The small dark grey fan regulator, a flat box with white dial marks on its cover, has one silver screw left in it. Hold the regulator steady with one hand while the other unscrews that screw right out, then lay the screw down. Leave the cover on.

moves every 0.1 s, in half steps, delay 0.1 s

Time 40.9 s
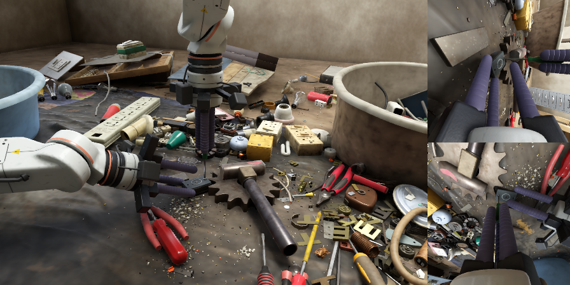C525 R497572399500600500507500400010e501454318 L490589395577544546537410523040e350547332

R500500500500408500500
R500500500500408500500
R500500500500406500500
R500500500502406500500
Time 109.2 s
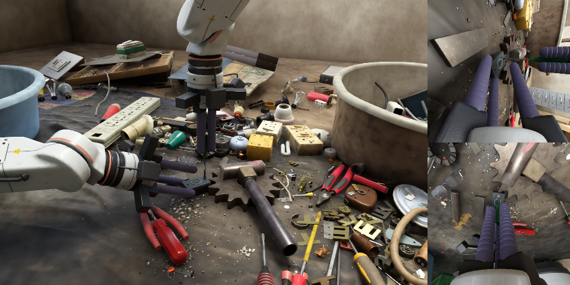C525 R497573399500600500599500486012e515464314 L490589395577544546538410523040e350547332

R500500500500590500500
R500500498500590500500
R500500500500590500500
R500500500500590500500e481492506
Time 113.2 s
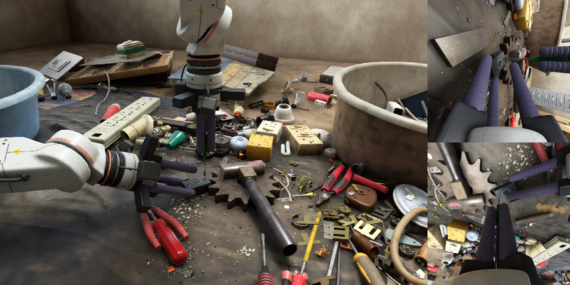C525 R497573399501600501447501415010e498452319 L490589395577544546537410523040e350547332

R500500498500404502500
R498500498500404500500
R498500498498406500500
R500500498498408500500
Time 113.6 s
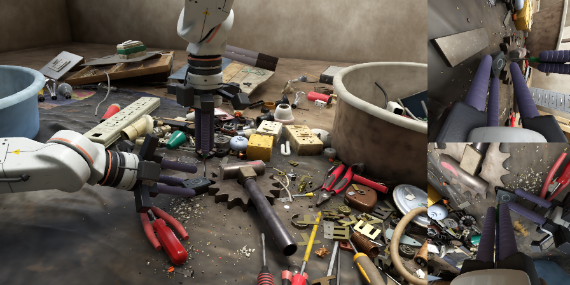C525 R497573399501600501517501401010e505455317 L490589395577544546537410523040e350547332

R500500498498410502500e531532493
R500500498498408502500
R500500498498408500500
R500500498500410500500
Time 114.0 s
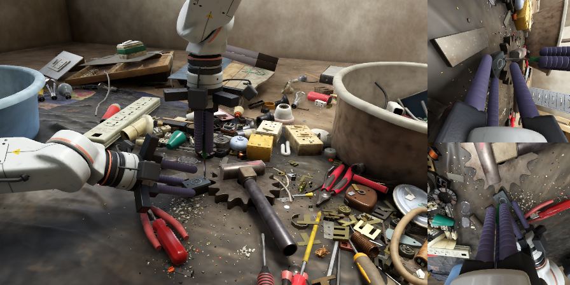C525 R497573399500600500576500435010e510460315 L490589395577544546538410523040e350548332

R500500498500410500500
R500500498498410500500
R500500498498410500500
R500500498500428500509
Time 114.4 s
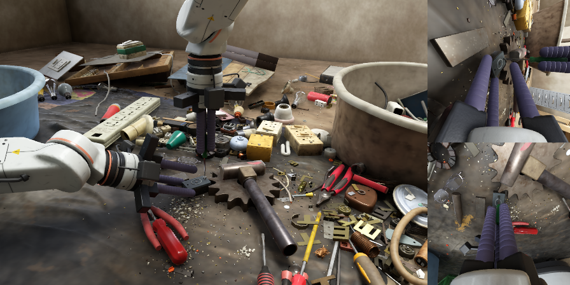C525 R497573399500600500600500498010e514463314 L490589395577544546537410523040e350548332

R500500498500464500500
hold
hold
hold
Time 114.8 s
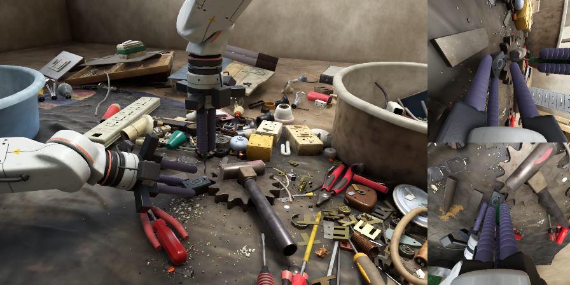C525 R497573399500600500597500522011e516465313 L490589395577544546538410523040e350548332

hold
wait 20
R500500500500536500500
R500500500500574500500e487494507
R500500500500586500500
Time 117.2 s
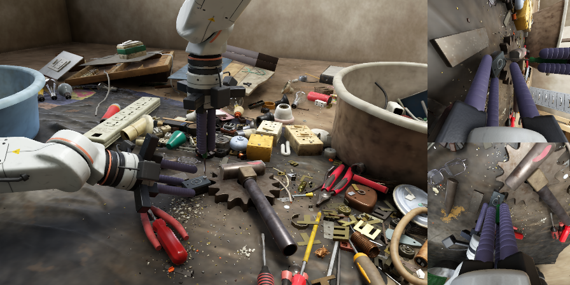C525 R497573399500600500600500503011e514464314 L490589395577544546538410523040e350547332

R500500498500588500500
R500500498500590500500
R500500500500592500500
R502500500500590500500e483492507
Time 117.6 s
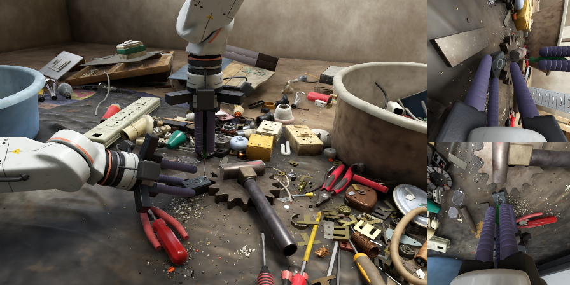C525 R496573399500600500584500446011e511461315 L490589395577544546538410523040e350547332

R500498500500590500500
R500498498500590500500
R500498500500592500500
R500498500500592500500
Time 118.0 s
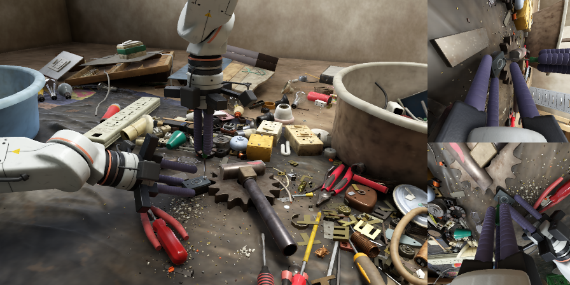C525 R497573399500600500531500405012e507457316 L490589395577544546538410523040e350547332

R500498500500594500500
R500498500500594500500
R500498500500594500500
R500498500500594500500
